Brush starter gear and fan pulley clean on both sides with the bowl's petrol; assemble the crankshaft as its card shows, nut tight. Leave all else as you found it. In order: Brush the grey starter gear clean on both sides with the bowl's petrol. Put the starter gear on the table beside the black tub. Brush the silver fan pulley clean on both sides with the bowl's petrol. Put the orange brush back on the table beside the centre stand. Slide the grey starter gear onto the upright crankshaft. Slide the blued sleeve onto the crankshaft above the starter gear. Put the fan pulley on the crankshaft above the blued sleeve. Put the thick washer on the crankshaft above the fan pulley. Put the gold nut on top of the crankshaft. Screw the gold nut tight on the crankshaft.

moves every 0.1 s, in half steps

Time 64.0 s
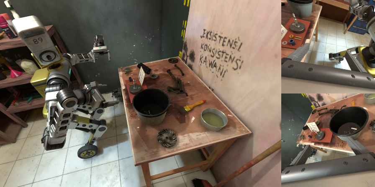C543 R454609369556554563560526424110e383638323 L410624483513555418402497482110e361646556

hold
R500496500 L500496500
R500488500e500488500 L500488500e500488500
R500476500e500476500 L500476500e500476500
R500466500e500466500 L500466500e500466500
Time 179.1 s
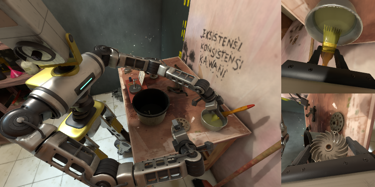C543 R536644332501555584534578448106e463617279 L601651357560575471543500590040e511603417

L489534506
L492520503
L496508500
hold
hold
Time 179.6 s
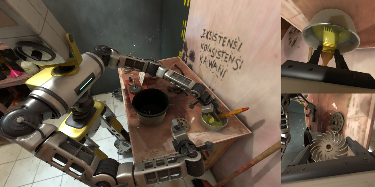C543 R536644332501555584534578448106e463617279 L599657358560574471543500590040e510606418

L501492498
L505484498
L511470496
L512458493
L511446490497500501500
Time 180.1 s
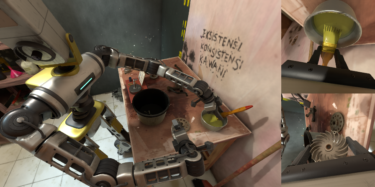C543 R536644332501555584534578448106e463617279 L601651356560574471543500590040e511603417

L507438486496502503500
L483438479492506507500
L456440471488510512500
L427444463481514518500
L404446455475518521500
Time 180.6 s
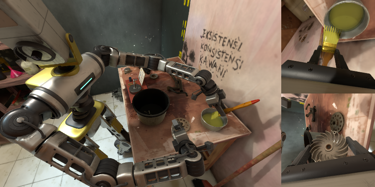C543 R536644332501555584534578448106e463617279 L593634350551576460549513586040e512598421

L390454451473522525500
L385460448472526527500
L382470449472528527500e484522525
L383478452473528525500
L395490460476524522500
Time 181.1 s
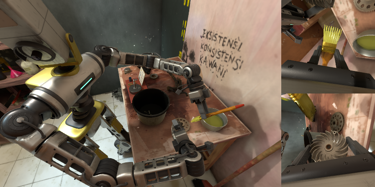C543 R536644332501555584534578448106e463617279 L563624337522571433560545567040e508602430

L412500472481520518500
L438508486488512512500
L460512497493506506500
L478508501
L490504502499502502500
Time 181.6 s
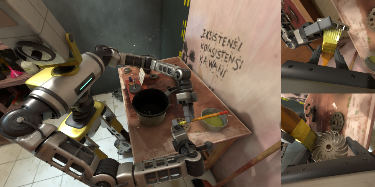C543 R535644332501555584535578448106e463617279 L547626333509565424562556555040e505606434

hold
hold
hold
L479484484
L465472470
